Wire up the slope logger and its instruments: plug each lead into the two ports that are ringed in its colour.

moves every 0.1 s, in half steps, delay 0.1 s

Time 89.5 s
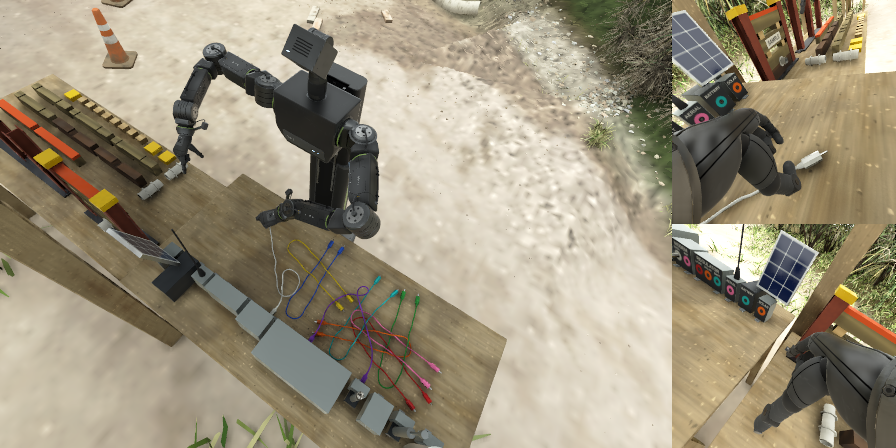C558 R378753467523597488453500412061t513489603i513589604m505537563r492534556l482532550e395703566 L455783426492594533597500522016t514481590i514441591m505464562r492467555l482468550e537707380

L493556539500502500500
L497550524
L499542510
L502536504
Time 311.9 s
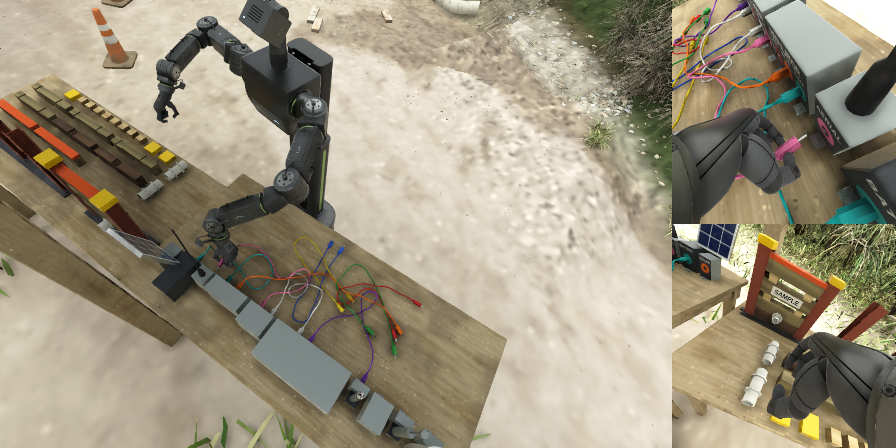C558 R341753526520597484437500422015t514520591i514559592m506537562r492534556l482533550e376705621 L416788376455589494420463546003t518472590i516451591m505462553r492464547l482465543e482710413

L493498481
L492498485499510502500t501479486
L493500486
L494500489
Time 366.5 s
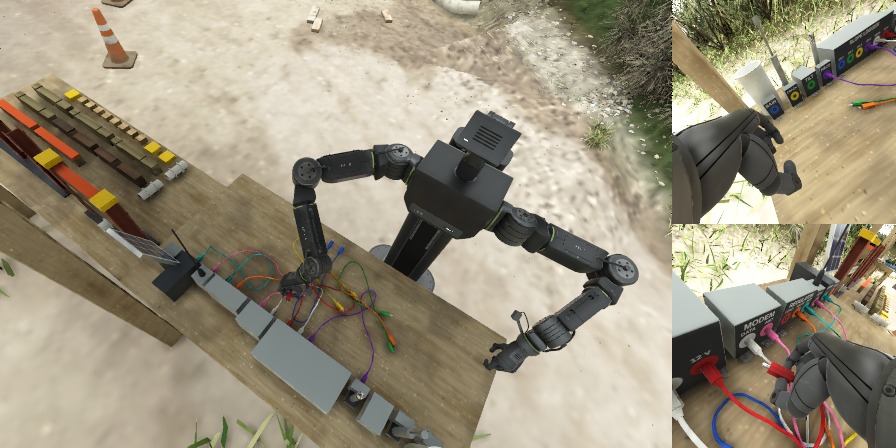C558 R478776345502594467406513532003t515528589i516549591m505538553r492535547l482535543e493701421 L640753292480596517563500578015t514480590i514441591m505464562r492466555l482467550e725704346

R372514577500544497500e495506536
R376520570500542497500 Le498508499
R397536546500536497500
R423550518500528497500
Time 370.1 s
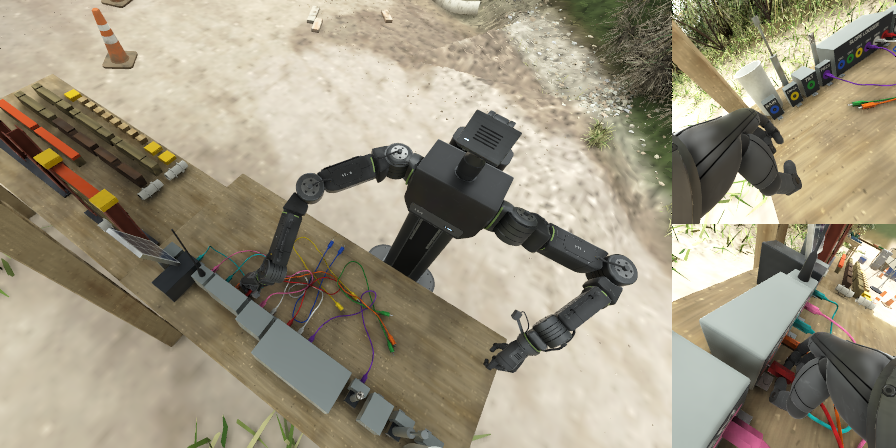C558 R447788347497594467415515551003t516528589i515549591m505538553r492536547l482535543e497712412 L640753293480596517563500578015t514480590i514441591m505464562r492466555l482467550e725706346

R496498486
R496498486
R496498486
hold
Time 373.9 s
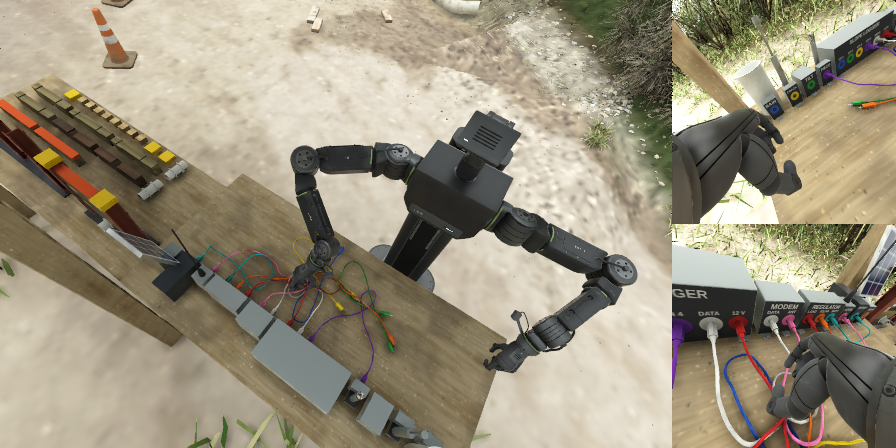C558 R500776348516594471403508476016t514520591i514559592m505537562r492534556l482533550e492702431 L640753292480596517563500578015t514480590i514441591m505464562r492466555l482467550e725706346

R605508483497448503500e503504469
R605508483497450503500
R606508481497450503500
R606506481497450500500
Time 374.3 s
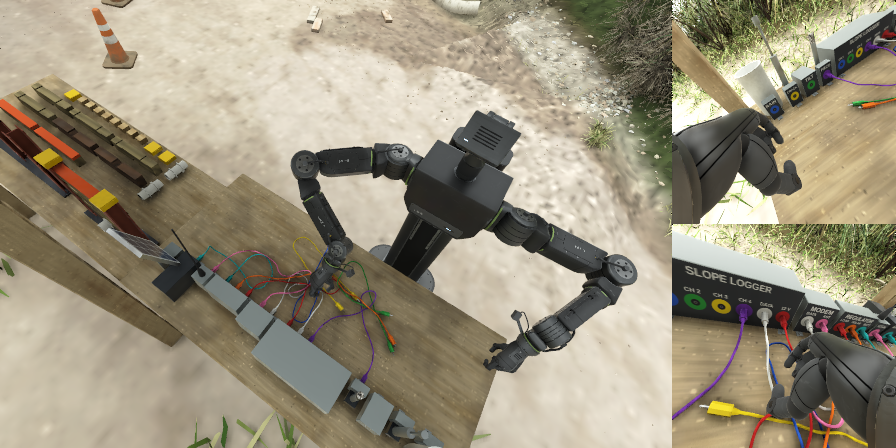C558 R517778345521594475414506450016t514520591i514559592m505537562r492534556l482533550e492704426 L640753292480596517563500578015t514480590i514441591m505464562r492466555l482467550e725706346

R605506483497450500500
R605506483496448502500e509506453
R604506481496448502500e512504447
R606508481494448500500e514506444
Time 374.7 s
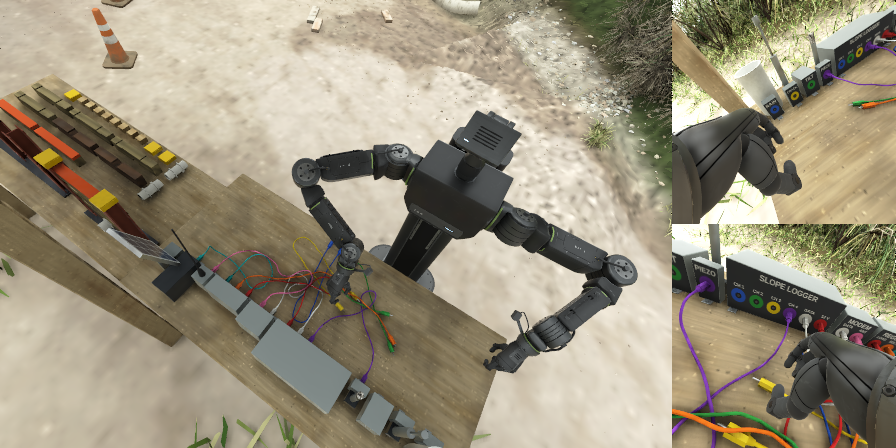C558 R534779343526594480431504428016t514520591i514559592m505537562r492534556l482533550e494705419 L640753292480596517563500578015t514480590i514441591m505464562r492466555l482467550e725706346

R605506480494450500500
R605506483494450500500
R602506483497450500500
R593506485497456500500e523508443
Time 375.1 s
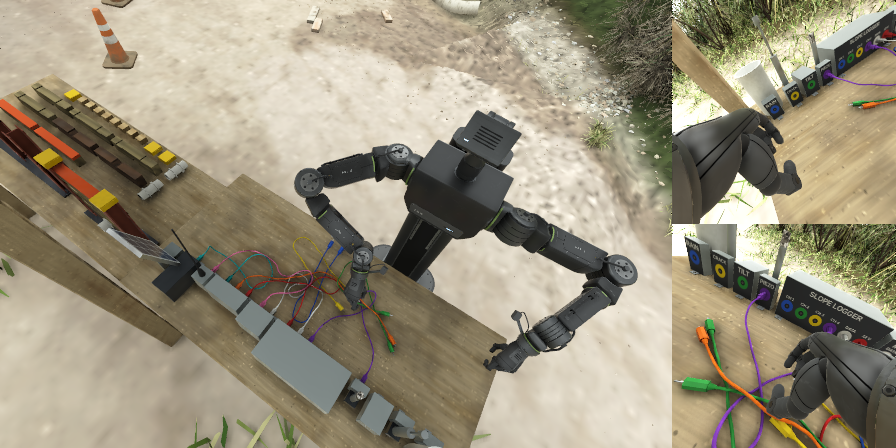C558 R551780340530594486453502412016t514520591i514559592m505537562r492534556l482533550e497707410 L640753292480596517563500578015t514480590i514441591m505464562r492466555l482467550e725705346

R578504486497462500500e520502449
R559502490496472499500e518502460
R542502494496478499500
R525500498
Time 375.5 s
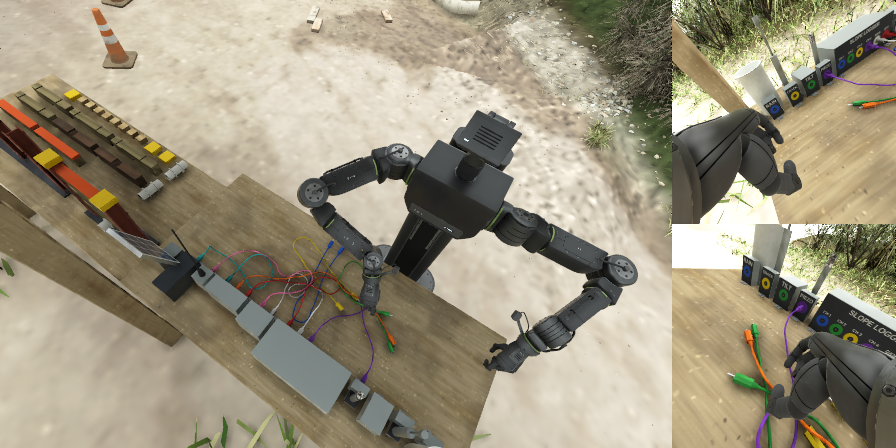C558 R563781337532594491472500404016t514520591i514559592m505537562r492534556l482533550e500707403 L640753292480596517563500578015t514480590i514441591m505464562r492466555l482467550e725705346

hold
R504500501500498500500
hold
hold
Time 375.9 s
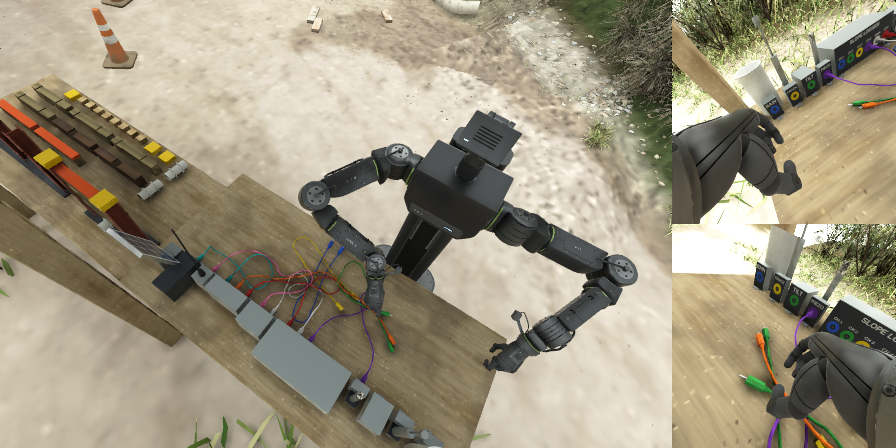C558 R565781337533594491476500403016t514520591i514559592m505537562r492534556l482533550e500707402 L640753292480596517563500578015t514480590i514441591m505464562r492466555l482467550e725705346

hold
R507506501
R517518499
R529538494500498500500
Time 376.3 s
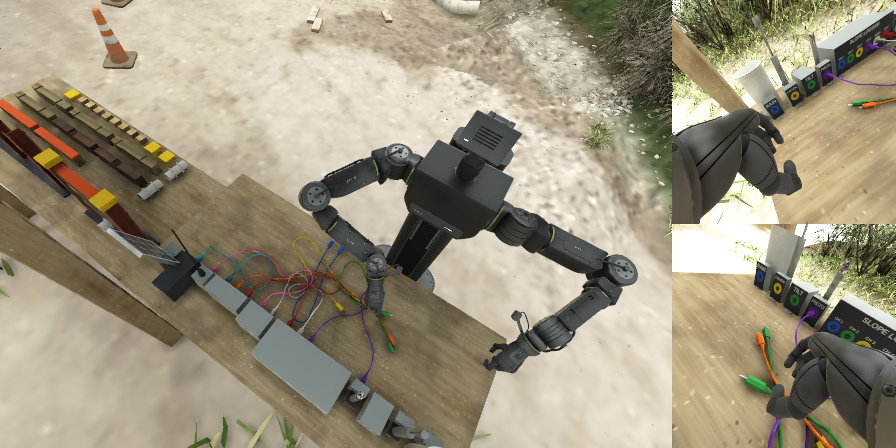C558 R566782337533594492476500403016t514520591i514559592m505537562r492534556l482533550e501708401 L640753292480596517563500578015t514480590i514441591m505464562r492466555l482467550e725705346

R538556490
R531558492
R518550497e519540484
R507540501e512528492
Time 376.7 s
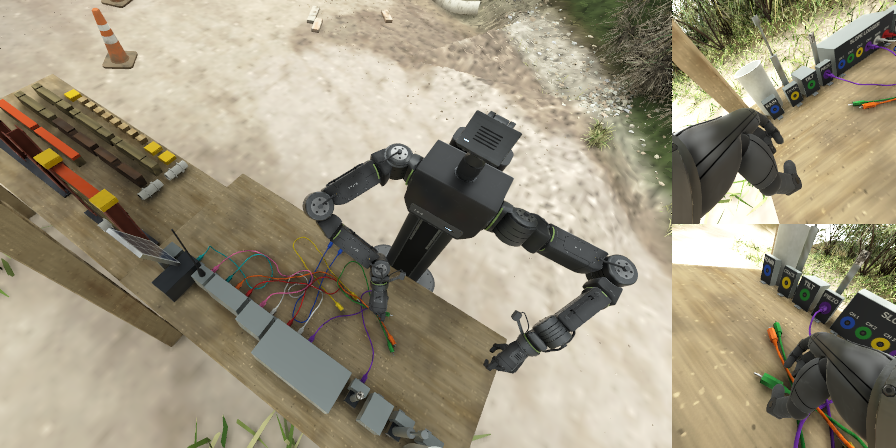C558 R571791335533594492477500403016t514520591i514559592m505537562r492534556l482533550e504716398 L640753292480596517563500578015t514480590i514441591m505464562r492466555l482467550e725705346

R502536504
R500528503
R500522503
R499512502
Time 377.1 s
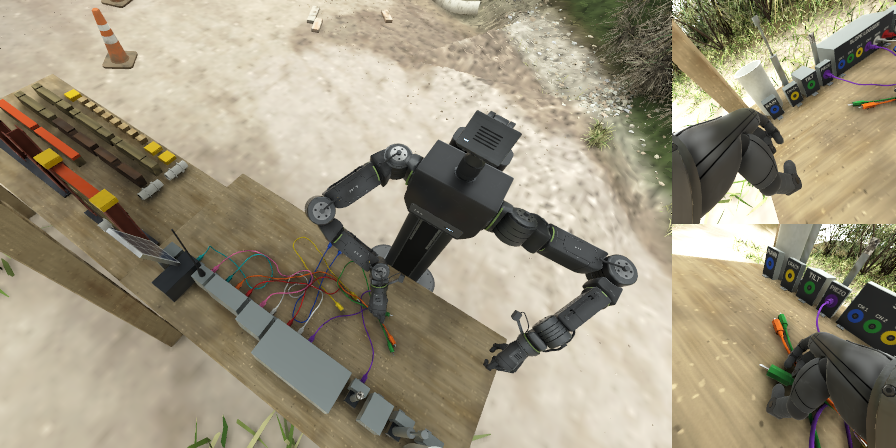C558 R571796335533594492477500403016t514520591i514559592m505537562r492534556l482533550e506719397 L640753292480596517563500578015t514480590i514441591m505464562r492466555l482467550e725705346

hold
hold
hold
Rt500505500i500495500
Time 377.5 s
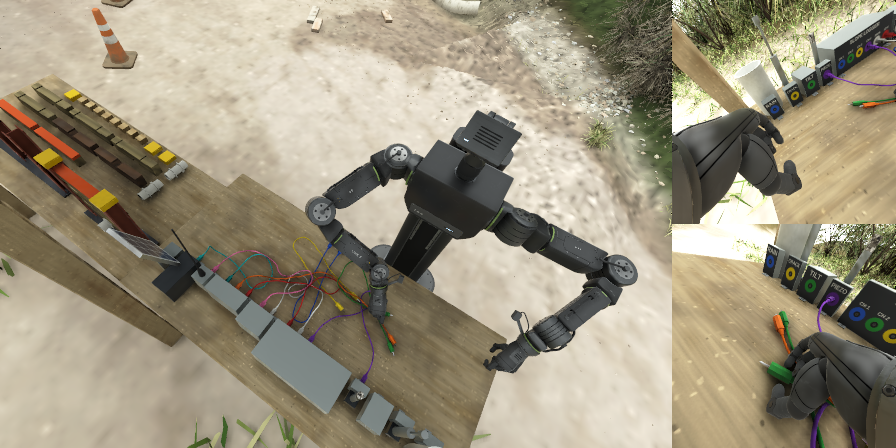C558 R571796335533594492477500403016t514520591i514559592m505537562r492534556l482533550e506720397 L640753292480596517563500578015t514480590i514441591m505464562r492466555l482467550e725705346

hold
R500500503i500495500
Ri500495500
Ri501495500
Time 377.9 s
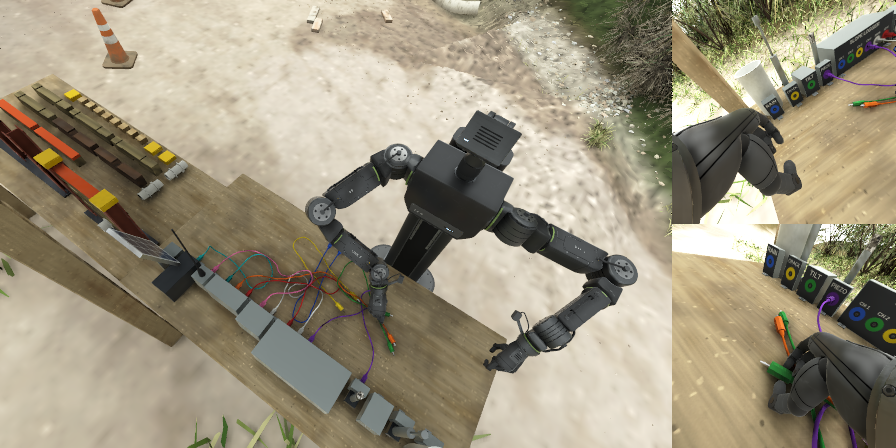C558 R571797335533594492477500403008t514525591i515554592m505537562r492534556l482533550e506720397 L640753292480596517563500578015t514480590i514441591m505464562r492466555l482467550e725705346

Rt500501500i501494500
Rt501503500i501494500
Rt501503498i501495497
Rt502514493i503486491m500500498r500500498l500500498
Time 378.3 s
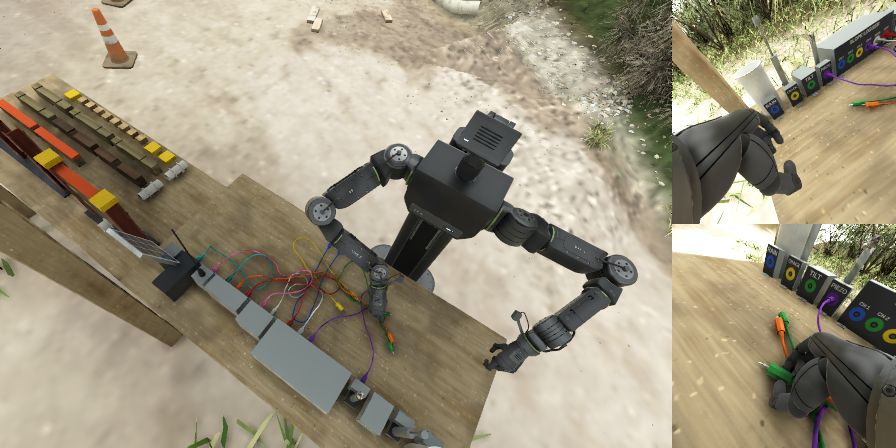C558 R571796335533594492477500403006t515525591i515550593m505537562r492534556l482533550e506720397 L640753292480596517563500578015t514480590i514441591m505464562r492466555l482467550e725705346

Rt503522487i505479485m500500497
Rt503524486i505478484r500500497l501500498
Rm500500497l501500498
Rr500500498
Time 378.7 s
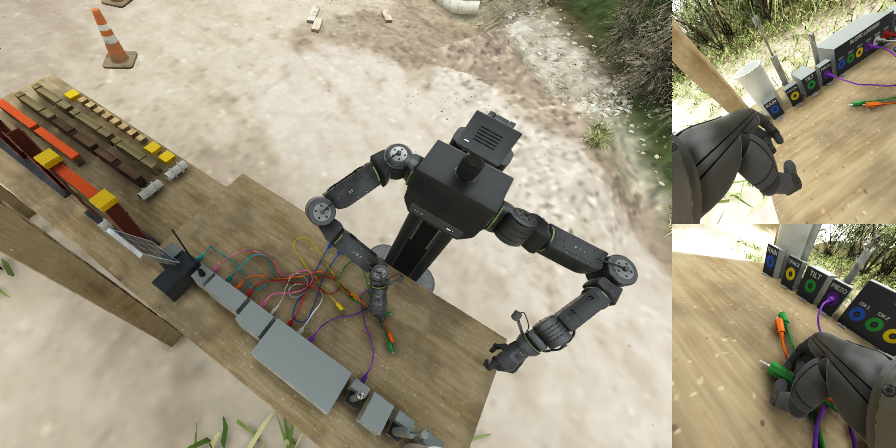C558 R571796335533594492477500403003t515528590i515549591m505537559r492534553l483533548e506720397 L640753292480596517563500578015t514480590i514441591m505464562r492466555l482467550e725705346

Rm500500497r500500498l500500498
Rt503523486r500500498l500500498
hold
Rt503523485i505478483m500500498r499500498l500500498
hold
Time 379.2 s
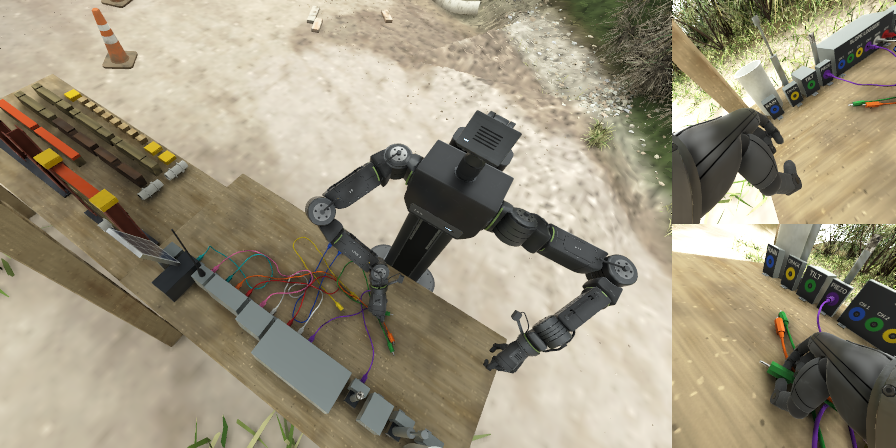C558 R571796335533594492477500403002t514528590i515549591m505537556r492534550l482533545e506720397 L640753292480596517563500578015t514480590i514441591m505464562r492466555l482467550e725705346

hold
Rm500501498r500501498l500501499
R500496503
R500488503
R500476503
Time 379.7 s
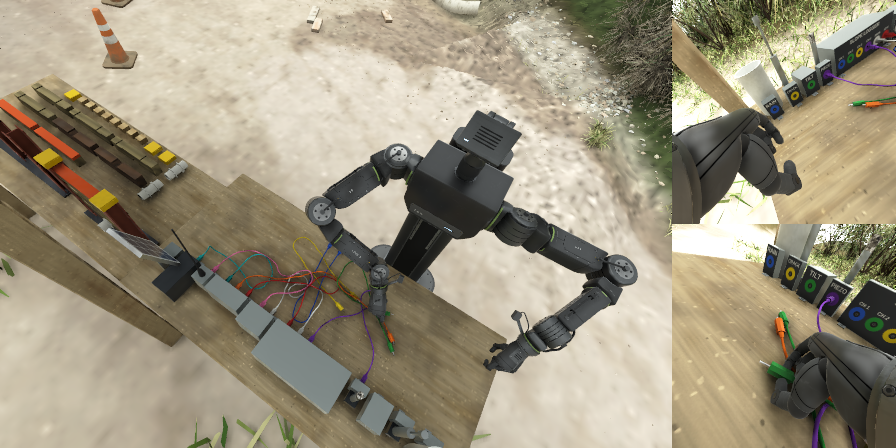C558 R571796335533594492477500403003t514528590i515549591m505538553r492535548l482534543e506720397 L640753292480596517563500578015t514480590i514441591m505464562r492466555l482467550e725706346

R499462502
R499450502e490460496
R499440502
R502442501
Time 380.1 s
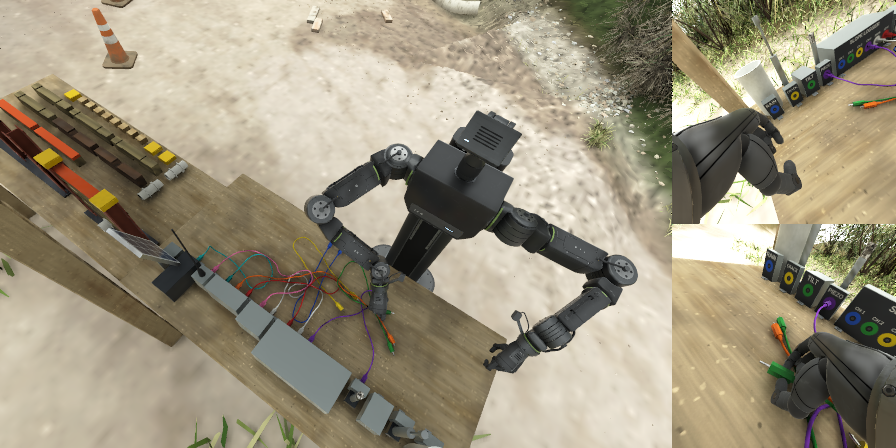C558 R571791335533594492477500403003t514528590i515549591m505538553r492535548l482534543e504715397 L640753292480596517563500578015t514480590i514441591m505464562r492466555l482467550e725706346

R500448503
R500462503
hold
R500490503
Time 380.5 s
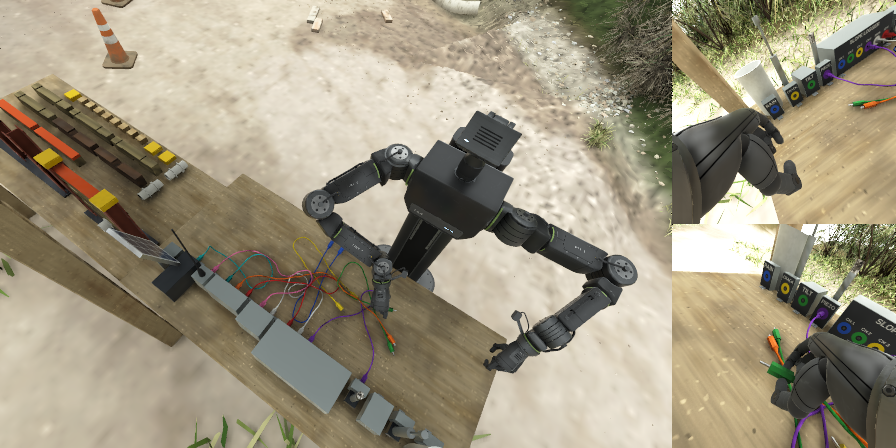C558 R571783335533594492477500403003t514528590i515549591m505538553r492535548l482534543e503710397 L640753292480596517563500578015t514480590i514441591m505464562r492466555l482467550e725706346

hold
hold
hold
Re498514509
R502498501e494548529
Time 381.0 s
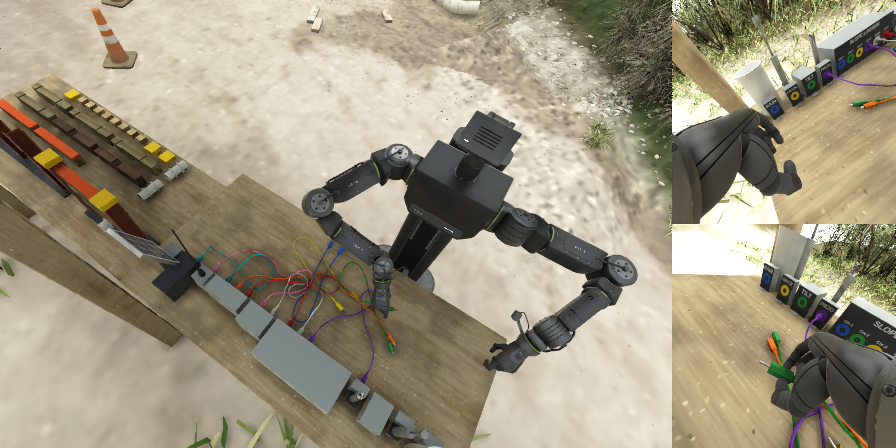C558 R571782335533594492477500403003t514528590i515549591m505538553r492535548l482534543e503710398 L640753292480596517563500578015t514480590i514441591m505464562r492466555l482467550e725706346

Re495582549
Re500604561
Re509612566
Re519614567
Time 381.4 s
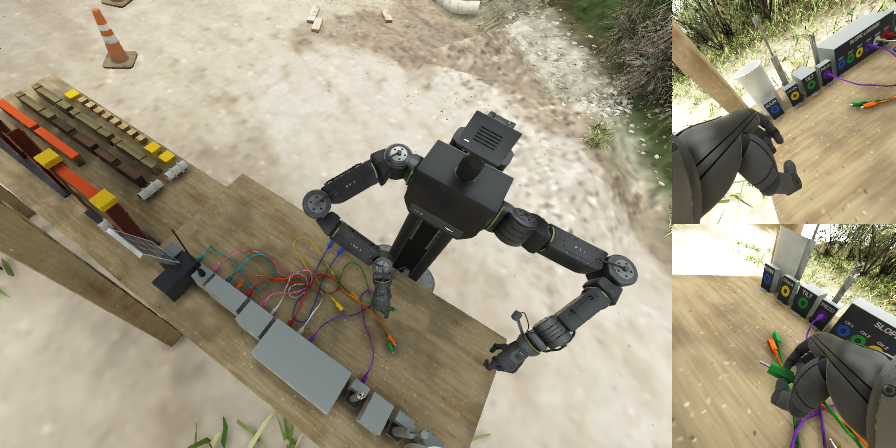C558 R572782335533594492477500403003t514528590i515549591m505538553r492535548l482534543e503724405 L640753292480596517563500578015t514480590i514441591m505464562r492466555l482467550e725705346

Re530614566
Re541612562
Re551608560
R497500503e564606558
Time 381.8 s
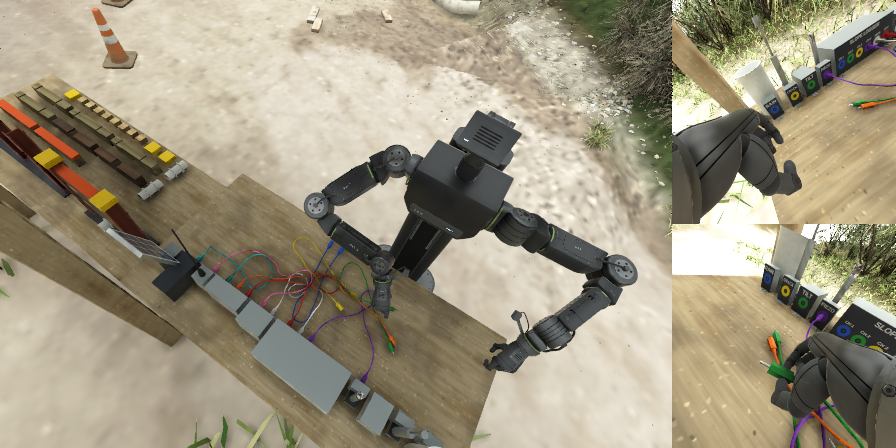C558 R572782335533594492477500403003t514528590i515549591m505538553r492535548l482534543e508742415 L640753292480596517563500578015t514480590i514441591m505464562r492466555l482467550e725706346

R496496505498500499500e566596552
R493478508498496490500e543560545
R488456511494494482500e507520538
R484426515492490469500
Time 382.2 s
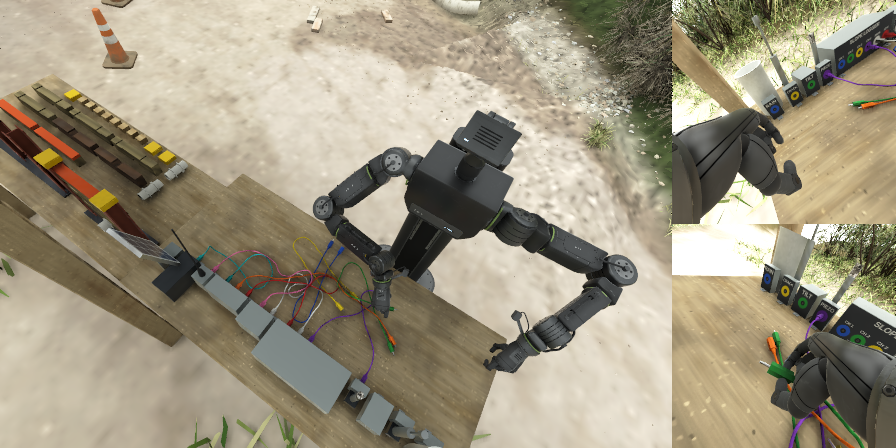C558 R571781335535593493478501402003t514528590i515549591m505538553r492535548l482534543e516753423 L640753292480596517563500578015t514480590i514441591m505464562r492466555l482467550e725705346

R479404519492486461500
R476388522491484455500
R476378522491484452500
R479370521492486451500
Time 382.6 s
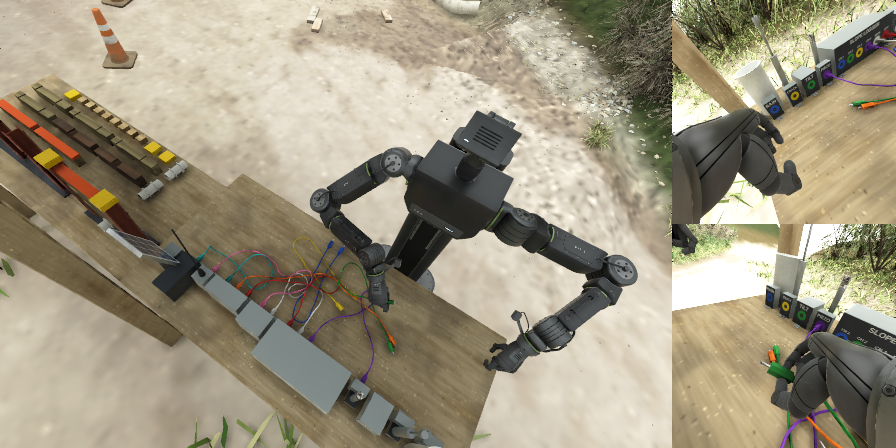C558 R569766338554584492485500401003t514528590i515549591m505538553r492535548l482534543e509746428 L640753292480596517563500578015t514480590i514441591m505464562r492466555l482467550e725706346

R479364521494486449500
R479360521494490449500
R479358521495492451500
R480356520495496454500
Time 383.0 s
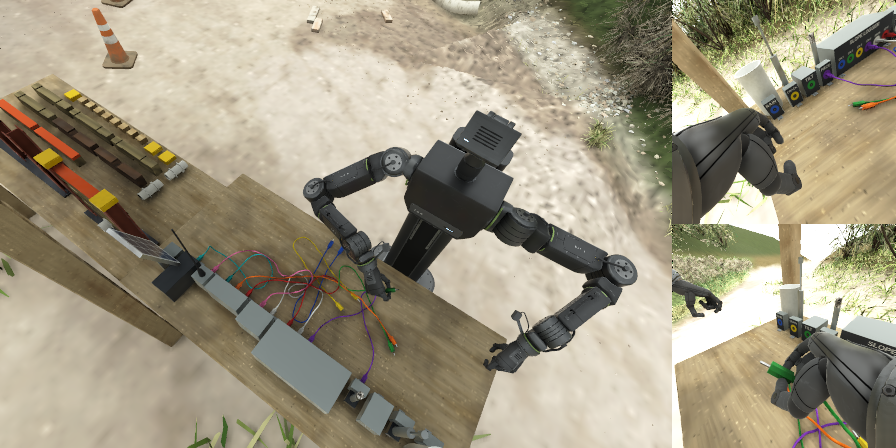C558 R566745341574566494492500400003t514528590i515549591m505538553r492535548l482534543e503739432 L640753292480596517563500578015t514480590i514441591m505464562r492466555l482467550e725706346

R482354521497498458500
R483354520496498465500
R483354520498498472500
R483352520499498480500
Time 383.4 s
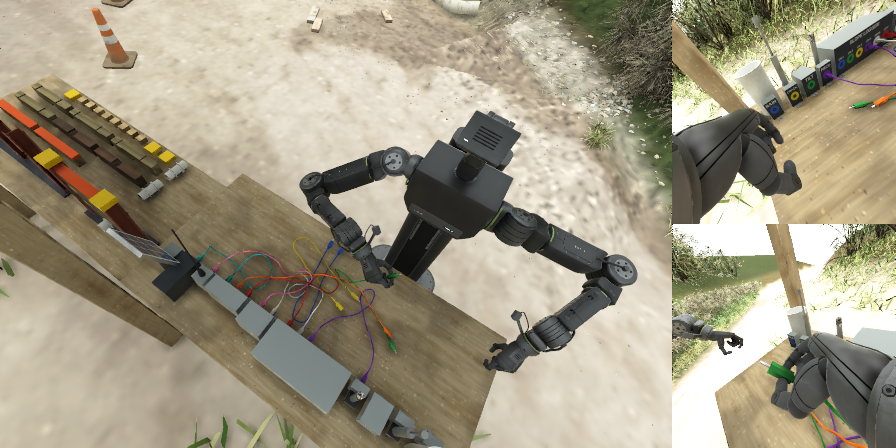C558 R563721344587549494493500400003t514528590i515549591m505538553r492535548l482534543e500734432 L640753292480596517563500578015t514480590i514441591m505464562r492466555l482467550e725706346

R483352520499500486500
R483352520498500487500
R484352518497500485500
R486354519497500479500
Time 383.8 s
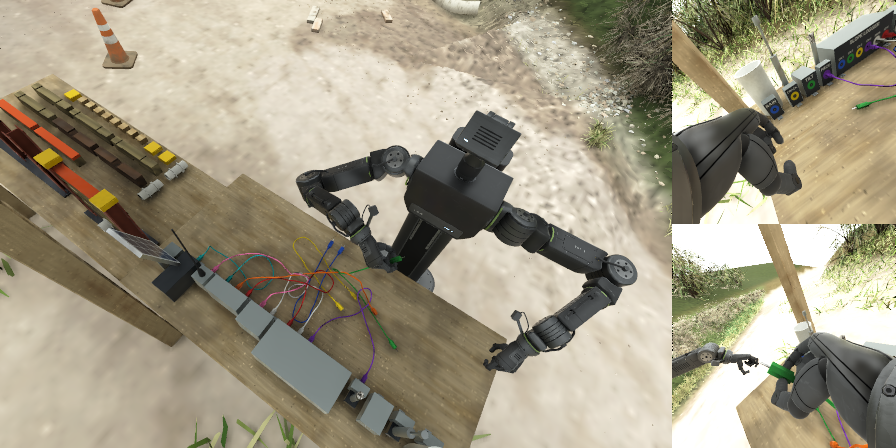C558 R560698346591541494493500400003t514528590i515549591m505538553r492535548l482534543e497725427 L640753292480596517563500578015t514480590i514441591m505464562r492466555l482467550e725706346

R487354518497500473500e489448467
R488354516496500468500e492452467
R490354515496498465500e495452464
R491354513496498465500
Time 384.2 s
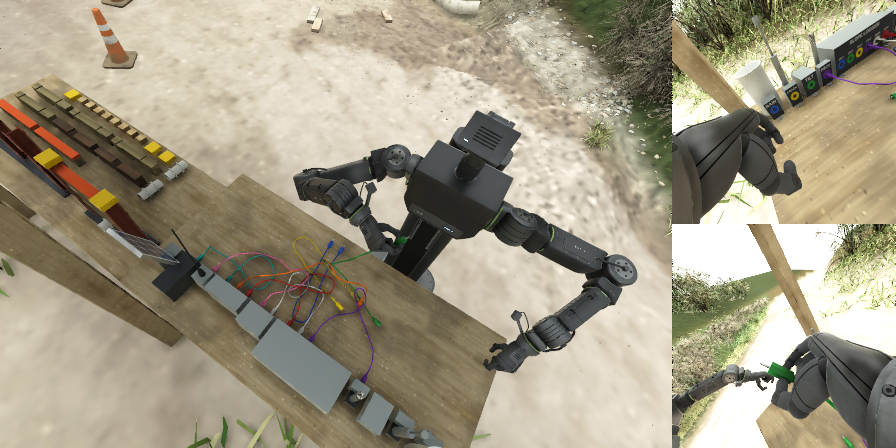C558 R558675348596528493493500400003t513528590i515549591m505538553r492535548l482534543e495717421 L640753292480596517563500578015t514480590i514441591m505464562r492466555l482467550e725706346

R492352512498500469500
R494352510498500475500
R495350512497500482500
R496350510497500485500
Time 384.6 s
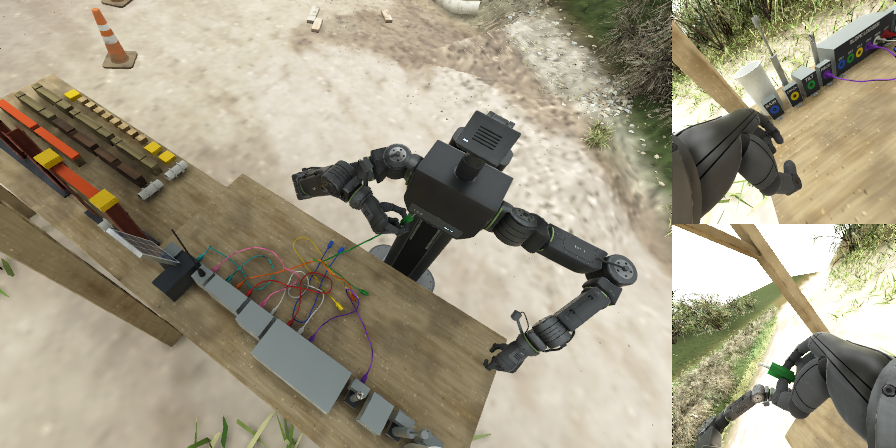C558 R557651350599512493493500400003t513529589i515549591m505538553r492535548l482534543e495706414 L640753292480596517563500578015t514480590i514441591m505464562r492466555l482467550e725706346

R498350509498500487500
R499352507499500483500
R499354507498500477500
R496354507496502470500
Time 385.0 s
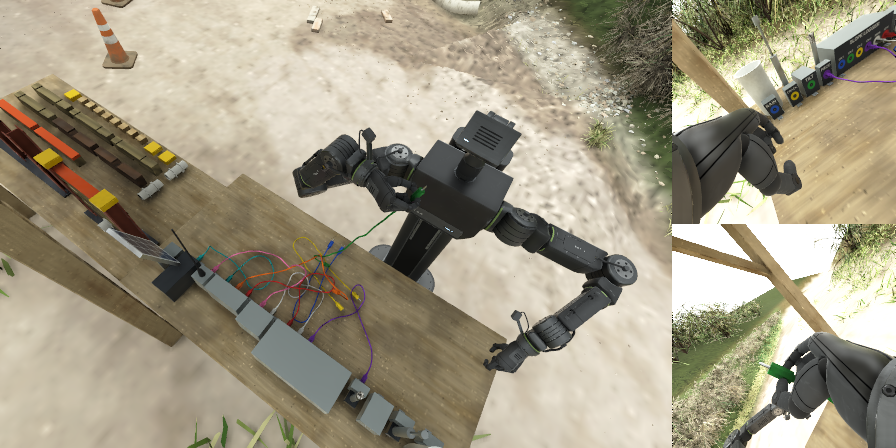C558 R556627350600505494494500400003t513529589i515549591m505538553r492535548l482534543e498691407 L640753292480596517563500578015t514480590i514441591m505464562r492466555l482467550e725706346

R496356507496502465500
R498368509497502463500
R499386507496500465500
R500408506498500469500
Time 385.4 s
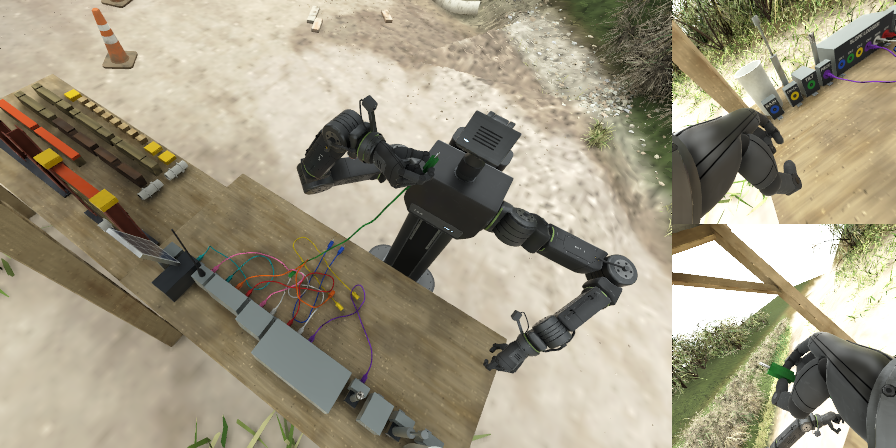C558 R556605351599487493493500400003t513529589i515549591m505538553r492535548l482534543e502680402 L640753292480596517563500578015t514480590i514441591m505464562r492466555l482467550e725706346

R499428504497500476500
R499454504
Re502490504
R499492504498500496500
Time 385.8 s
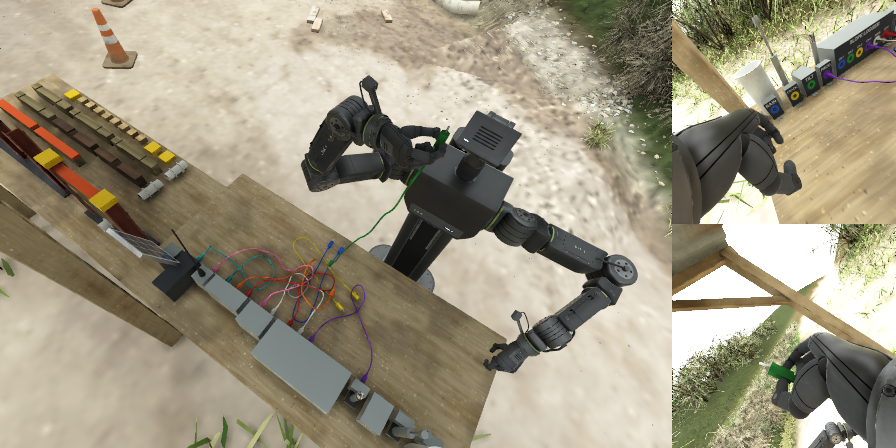C558 R556594351597476494494500400003t513529589i515549591m505538553r492535548l482534543e504676401 L640753292480596517563500578015t514480590i514441591m505464562r492466555l482467550e725706346

hold
hold
hold
hold
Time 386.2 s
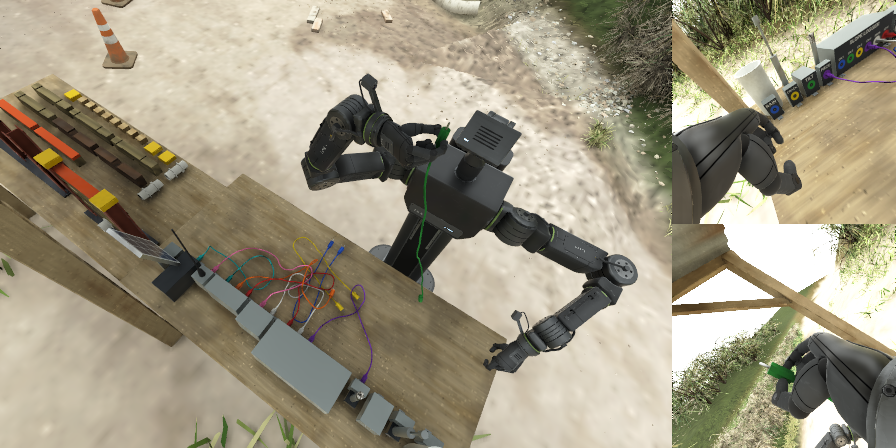C558 R555593351596474494494500400003t513529589i515549591m505538553r492535548l482534543e504676402 L640753292480596517563500578015t514480590i514441591m505464562r492466555l482467550e725705346

hold
hold
hold
hold
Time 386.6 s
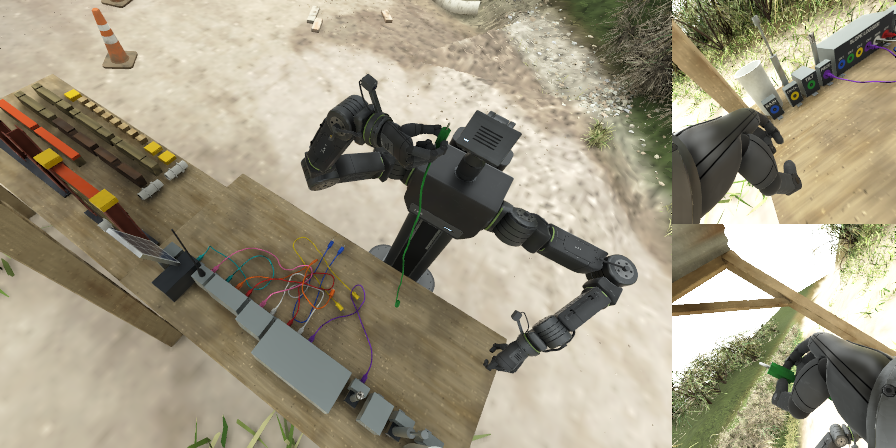C558 R556593351596474494494500400003t513529589i515549591m505538553r492535548l482534543e504676402 L640753292480596517563500578015t514480590i514441591m505464562r492466555l482467550e725705346

hold
hold
hold
hold
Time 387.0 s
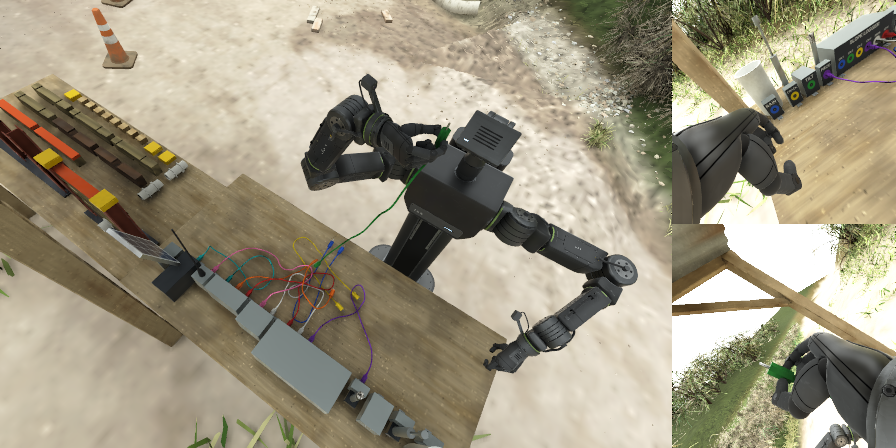C558 R555593351596474494494500400003t513529589i515549591m505538553r492535548l482534543e504676402 L640753292480596517563500578015t514480590i514441591m505464562r492466555l482467550e725705346

B501501503
B507504513
B516510530
Rt505523485r500501499l500501499 B526516547
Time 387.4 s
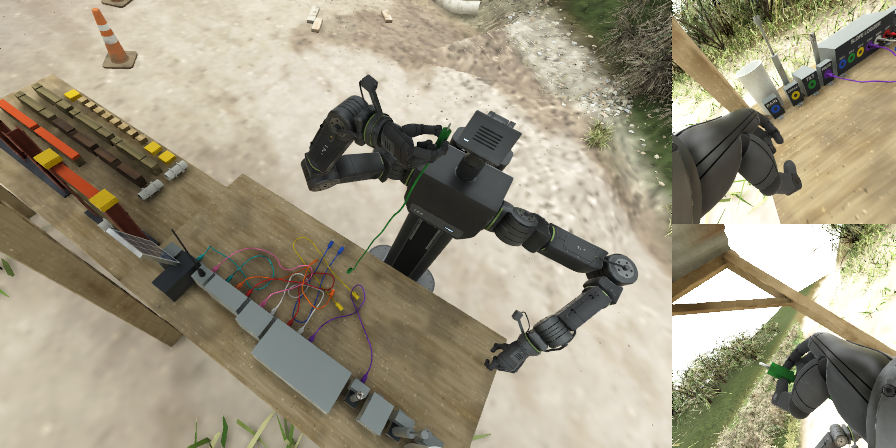C558 R557593349597474496496499400003t513529589i515549591m505538553r492535548l482534543e504676394 L643752292479597516561500579015t514480590i514441591m505464562r492466555l482467550e728705346

B533520560
B537523567
B538524570
B536523567
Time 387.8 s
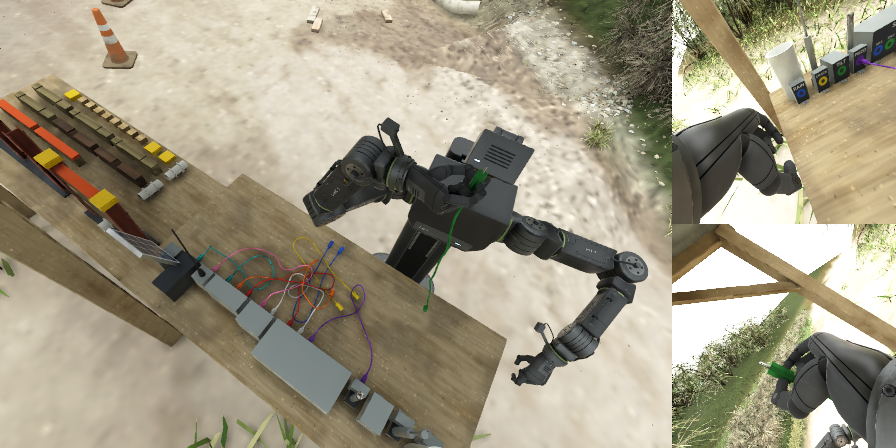C558 R570593320596474513513500401003t514528590i515549591m505538553r492535547l482535542e512676356 L665753280477596513547500588015t514480590i514441591m505464562r492466555l482467550e740705350

B531520558
B524515545
B515509528
hold
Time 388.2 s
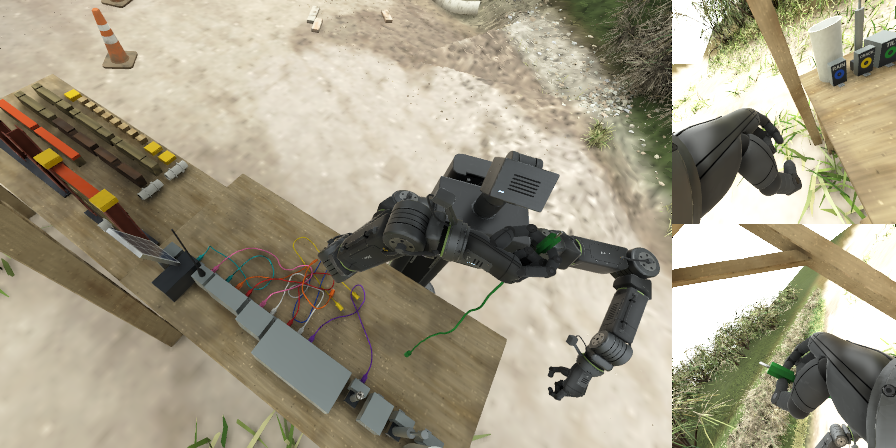C558 R588593300593474528529500404003t514528590i515549591m505538553r492535547l482535542e521676329 L687753274475596509532500595015t514480590i514441591m505464562r492466555l482467550e748706355

R490498512
R492498512500502500500
hold
hold
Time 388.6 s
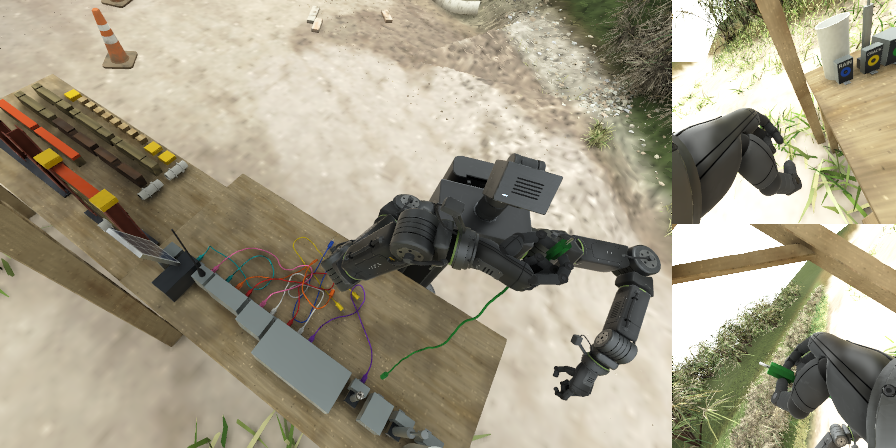C558 R587593301592474528529500404003t514528590i515549591m505538553r492535547l482535542e521676329 L687752275475597508532500595015t514480590i514441591m505464562r492466555l482467550e748705355

hold
hold
hold
hold
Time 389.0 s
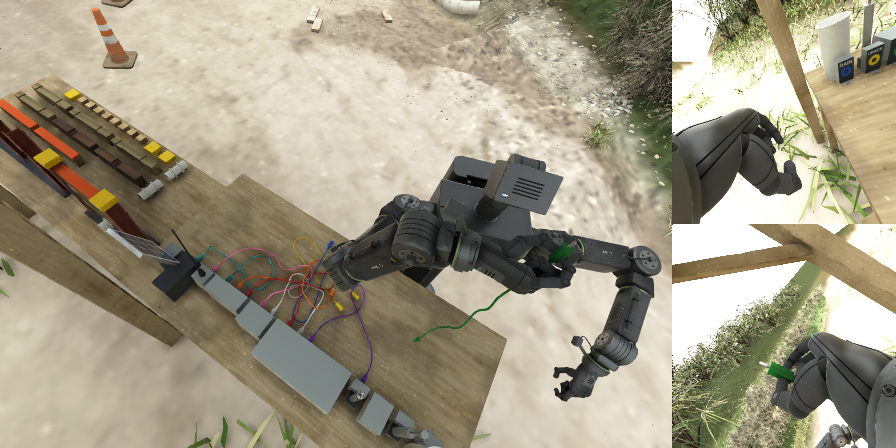C558 R588593299593474528529500404003t514528590i515549591m505538553r492535547l482535542e521676329 L687753274475596509532500595015t514480590i514441591m505464562r492466555l482467550e748705355

hold
hold
hold
hold
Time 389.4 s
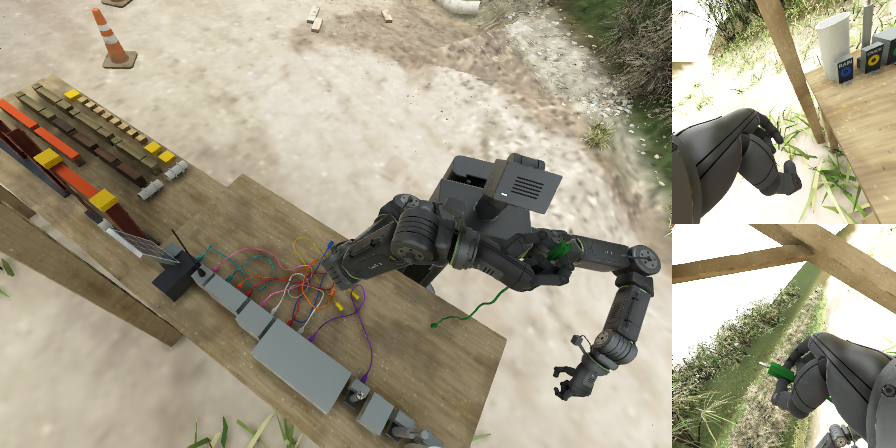C558 R588593300593474528528500404003t514528590i515549591m505538553r492535547l482535542e521676329 L687753275475596509532500595015t514480590i514441591m505464562r492466555l482467550e748705354

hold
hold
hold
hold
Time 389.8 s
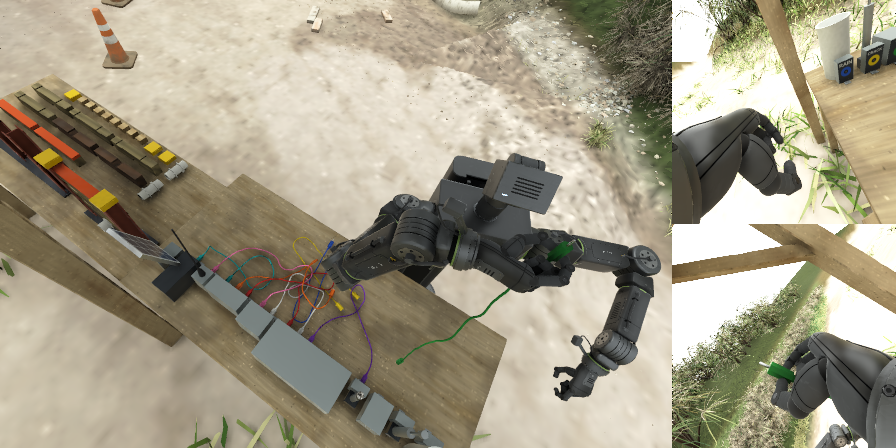C558 R588593300593474528529500404003t514528590i515549591m505538553r492535547l482535542e521676329 L687753275475596509532500595015t514480590i514441591m505464562r492466555l482467550e748705355

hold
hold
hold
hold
